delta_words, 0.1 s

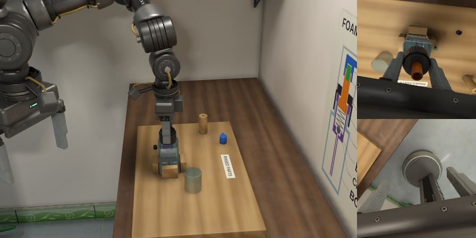R -255 395 607, 0 100 0, -52 0 -85, 110. L -46 592 1014, 0 100 0, 8 0 100, 47. Base. Camera 738, -1 47 88, 100 3 0

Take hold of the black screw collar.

R right 0 L right 0 cw 31 close 6 B500500500
